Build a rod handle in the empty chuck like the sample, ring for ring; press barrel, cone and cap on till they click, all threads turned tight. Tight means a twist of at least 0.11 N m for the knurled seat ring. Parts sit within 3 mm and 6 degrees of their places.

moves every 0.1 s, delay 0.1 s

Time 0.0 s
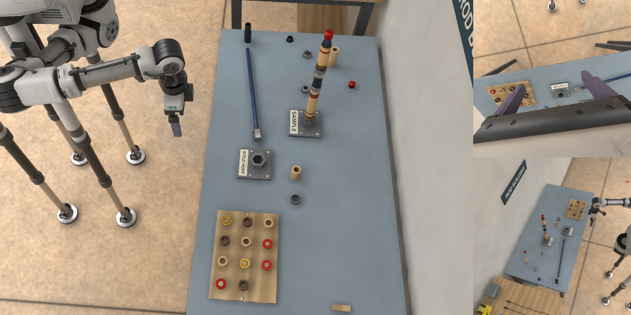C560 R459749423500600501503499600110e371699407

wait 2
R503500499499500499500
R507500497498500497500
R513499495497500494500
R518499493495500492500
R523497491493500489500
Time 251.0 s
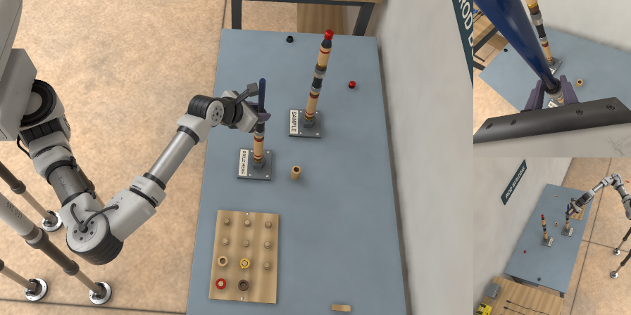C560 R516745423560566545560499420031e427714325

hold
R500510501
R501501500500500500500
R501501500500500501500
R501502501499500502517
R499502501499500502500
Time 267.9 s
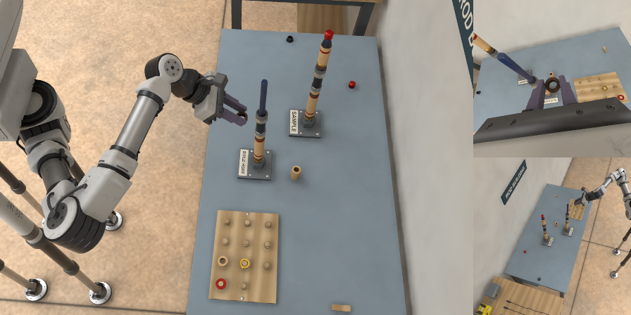C560 R502717409573568501501499400028e423697328

R503466536501489499500
R507471528500491500500
R511479518e519499514
R513487509500498500500e520510510
R510495502e513510505
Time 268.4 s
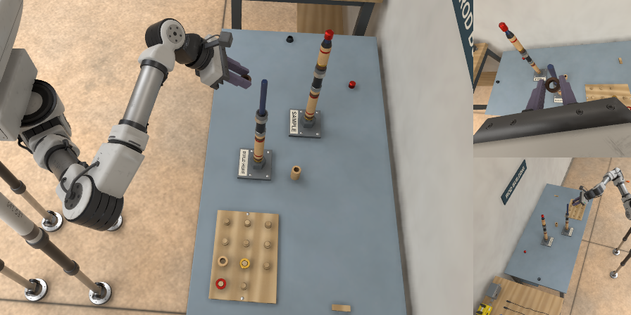C560 R506706420572568508512500401028e433694335

R504499500e505506501
Re500501499
hold
hold
hold
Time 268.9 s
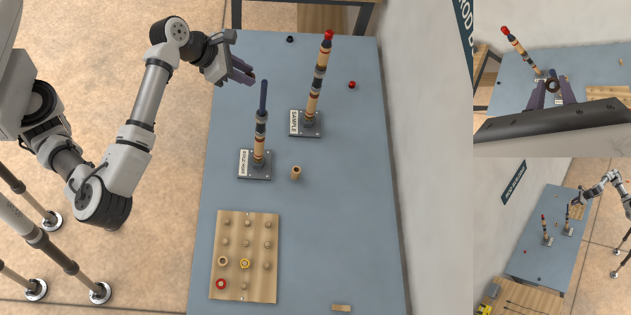C560 R507706420573568508512500401028e434695336

hold
R505500500
R510500501
R516500501
R519499501
R518499501
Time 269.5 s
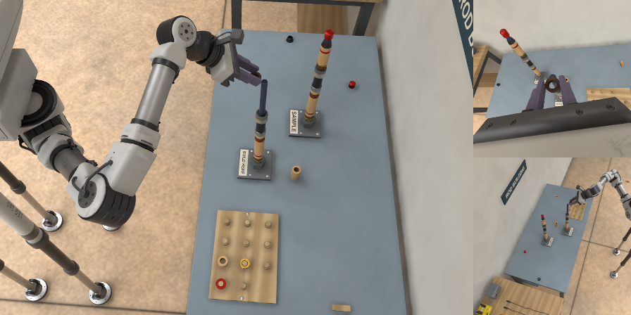C560 R513706420572568508512500401028e436695338

R514500502
R507503501
R502506500
R500508499
R500510500
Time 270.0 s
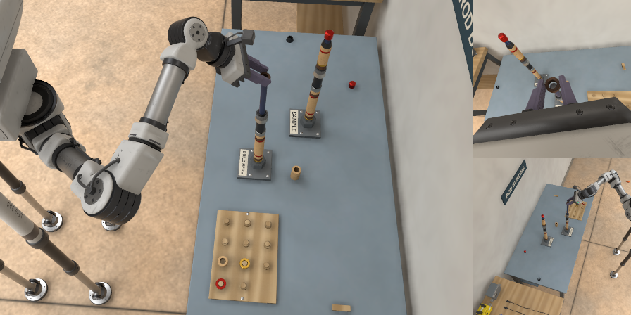C560 R516707420573568508512500401028e437696338

R500516500
R500524500
R501536500
R501547501
R501551501
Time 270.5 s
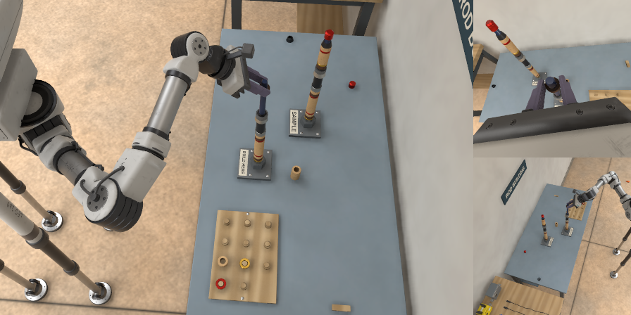C560 R516722420573568508512500401028e438703336

R501548501
R500537501
R500525501500500500516
R500512500
hold
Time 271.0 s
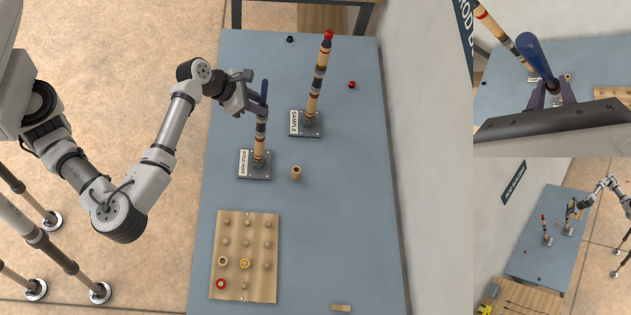C560 R517738421573568508512500401028e439711334

R500500500
hold
hold
hold
hold
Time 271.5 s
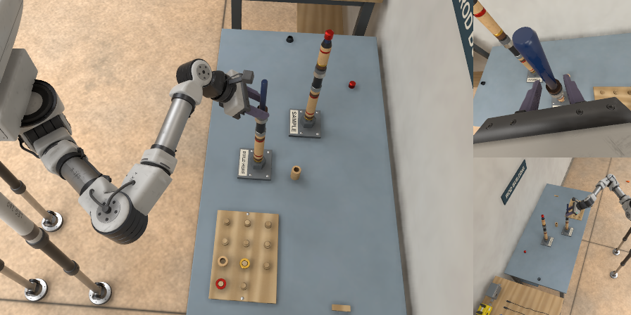C560 R517738421573568508512500401044e439711334

hold
R493497499
R485494498
R475490496
R471490493500501500500
R477496488500503500500
R487505482500507500500
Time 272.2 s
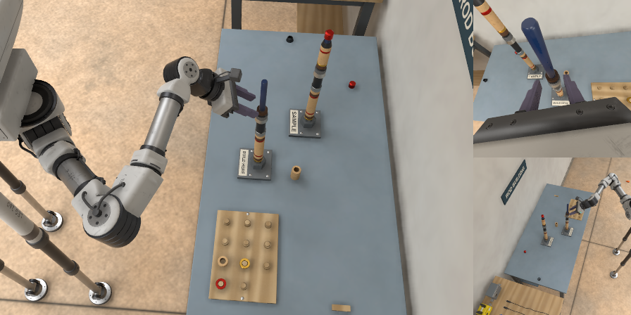C560 R506735418573568507510500401044e433708330

R499517472500512500500
R506526464500517500500
R509532458500519501500
R509533456500520500500
R509533455500520500500
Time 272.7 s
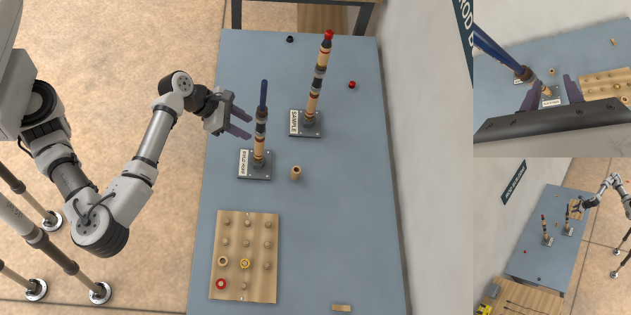C560 R507745403572568490487500401044e429713326

R509534455500520500500
R508534455500520500500
R507535455500520500500
R505535454500521500500
R503536455500520500500
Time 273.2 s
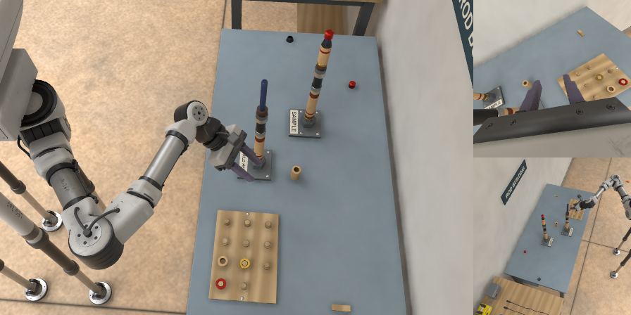C560 R511764378563568463450500413044e426721323

R500536455500520500500
R497536455500519500500
R494536455500518500500
R492537456500518500500
R490537456500518500500e490515495
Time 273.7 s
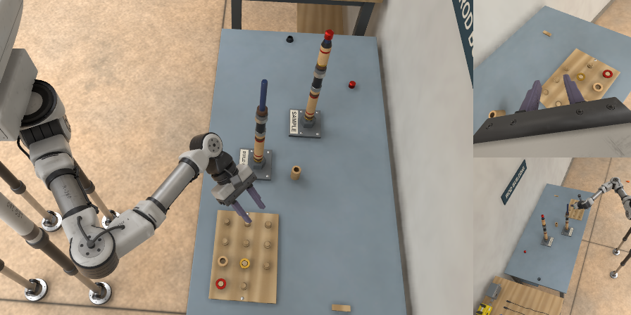C560 R509781358550568446427500432044e422731320

R489537458500517500500e489516495
R489537463500514500500
R491537470500511500500e495512499
R495531482500507500500e502500501
R498522492e505495502
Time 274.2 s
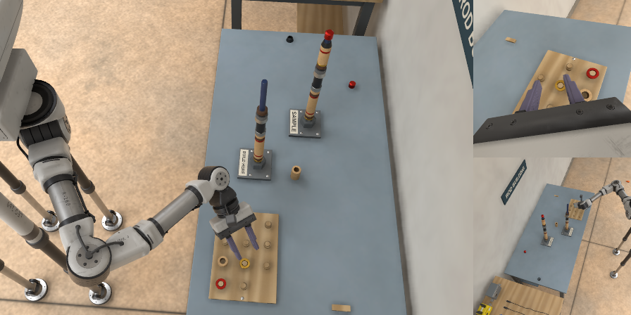C560 R504800339535568436412500452044e418736319

R499511499e502500501
R500504500e501502501
hold
hold
hold
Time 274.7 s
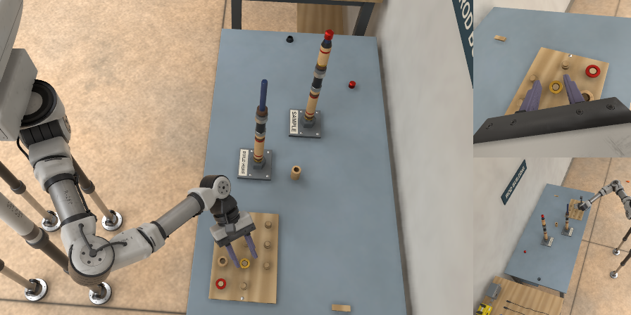C560 R504804339535568435412500453044e419736320

R499506498
R498512497
R498516497500501501500
R500514499
R500508500500500500500
R500503500
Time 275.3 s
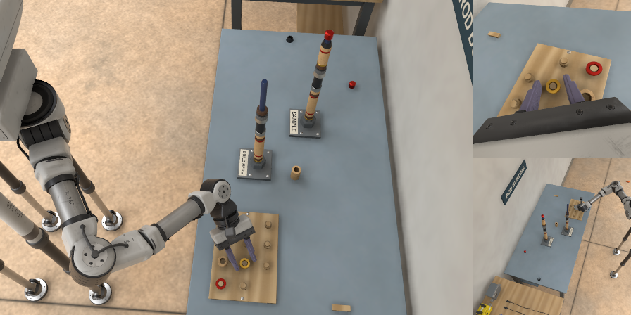C560 R503810338534568435411500454044e419740320

hold
R500500500500500500482
hold
hold
hold
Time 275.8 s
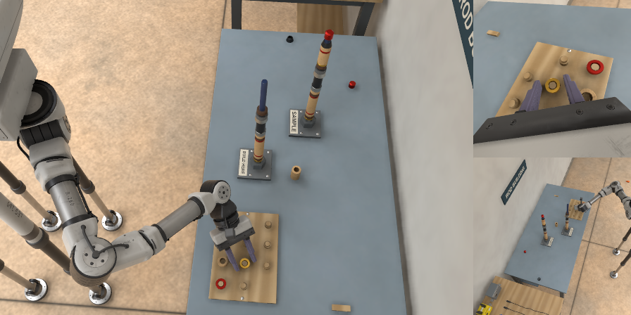C560 R503810338534568435411500453034e419740320

hold
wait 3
R500494500
R500486500
R500475501
R500467504500499500500
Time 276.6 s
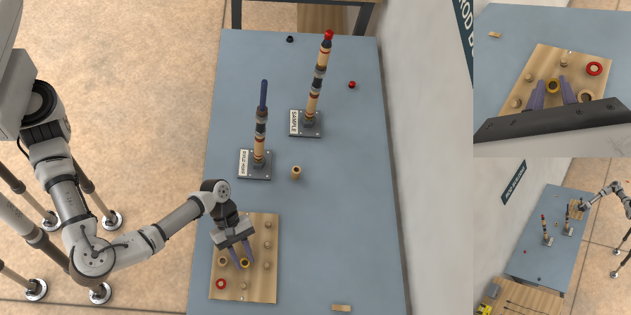C560 R503805338534568435412500453029e418737319

R501461514500495500500
R501458526500491500500
R501458534500489500500
R502458538500488500500
R502459539500487500500e509475506
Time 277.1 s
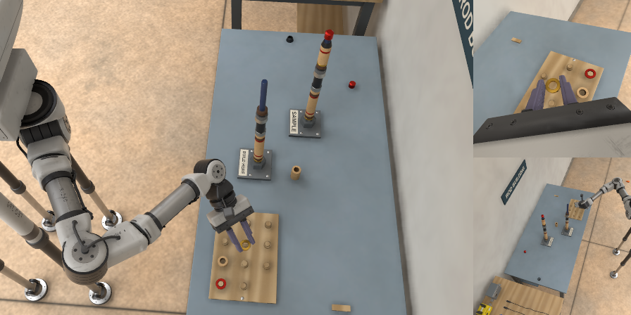C560 R504784350543568441419500441029e419727319

R502459540500487500500
R502459539500487500500
R502459539500487500500
R501458539500486500500
R500458539500485500500
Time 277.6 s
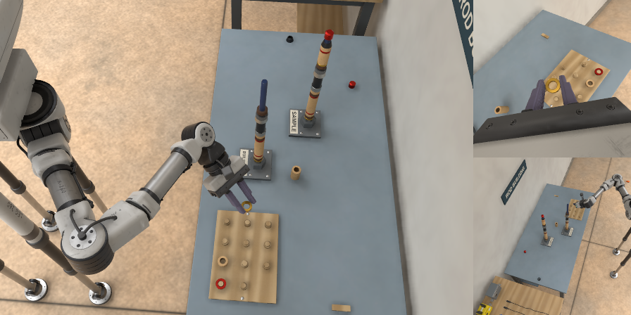C560 R505765368554568451433500426029e424715323

R500458539500484500500
R500459539500484500500
R499458538500483500500
R499458538500483500500
R498457538500482500500
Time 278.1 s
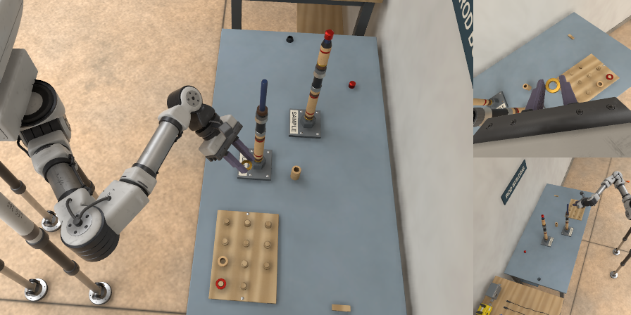C560 R505742389567568470459500409029e426706326

R498458538500481500500
R497458538500481500500
R497457538500481500500
R497457538500481499500
R498458537500481499500
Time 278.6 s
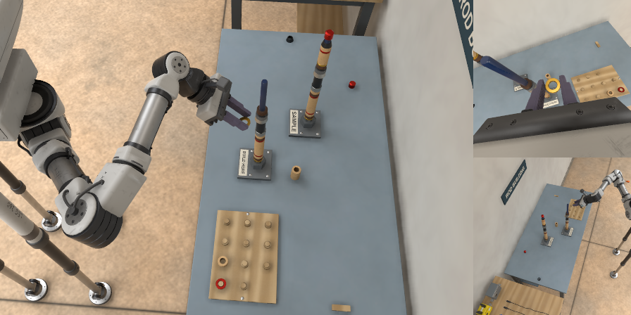C560 R504723406572569490487500401029e429699331

R501463532500483500500
R506468526500487500500
R511478516500492500500
R513486508
R509494502
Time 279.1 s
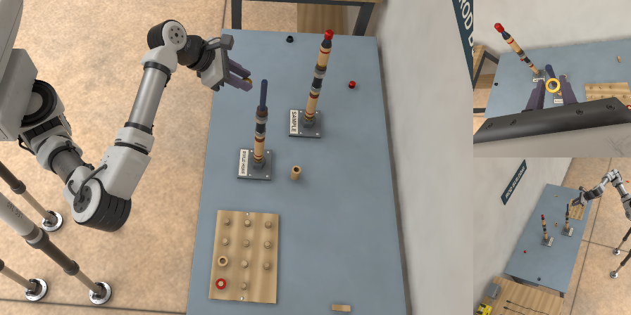C560 R507707419572569507510500400029e434695336

hold
hold
hold
hold
R504500501
R509501501
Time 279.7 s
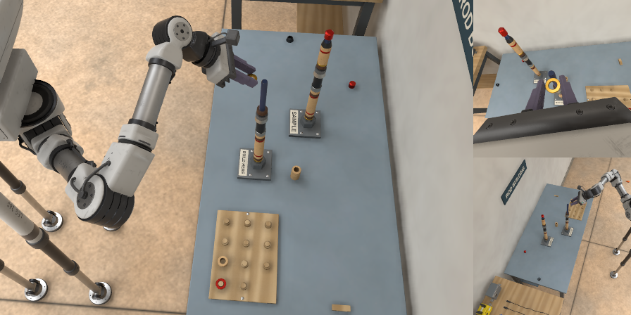C560 R509706420573568507510500400029e435695337

R514501502
R517501502
R516501502
R512501501
R506503501
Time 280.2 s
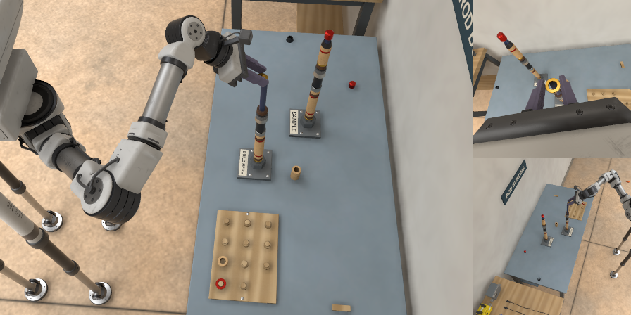C560 R516707420572569507510500400029e438696339

R502506501
R500508500
R500509500
R500514500
R501521500
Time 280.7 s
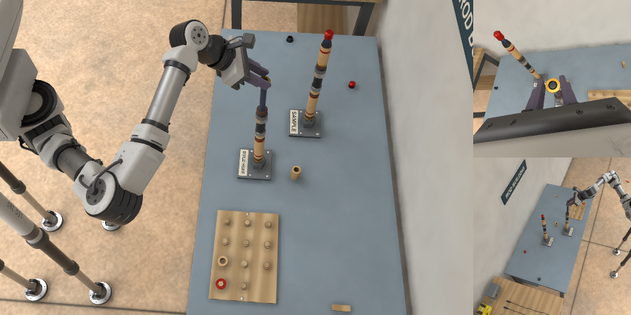C560 R517712420573568507510500400029e438697339

R501532500
R501541501
R500546501
R500544501
R500534500
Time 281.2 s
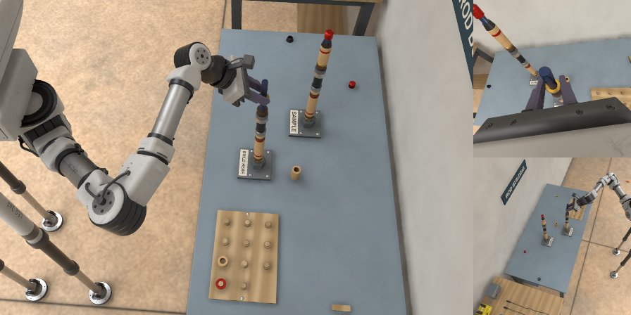C560 R517732421573568507510500400029e439706336

R501523500500500500516
R500511500
R500504501
hold
hold
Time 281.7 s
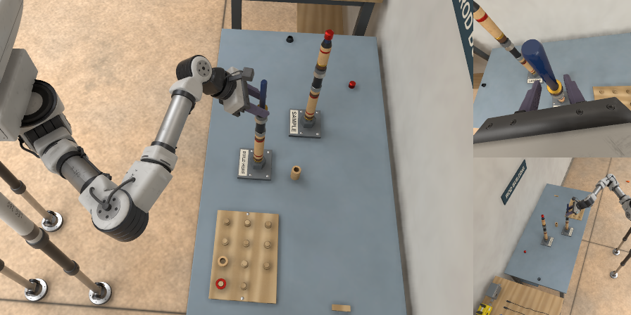C560 R517737421573568507510500400045e439709335

hold
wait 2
R493497499
R485494498
R476490497
R472490496500499500500
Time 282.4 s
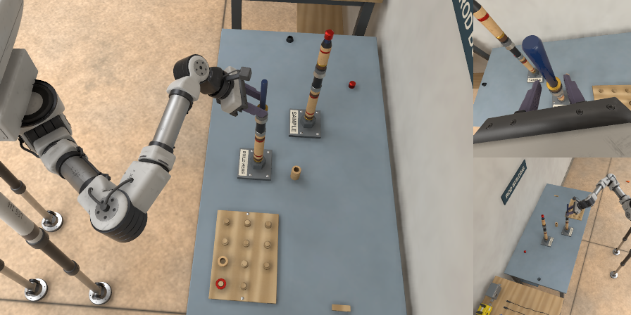C560 R513735421573568507510500400045e437708333

R477496494500497500500
R487504492500493500500
R499515488500489500500
R507524484500485500500
R512531482500482500500
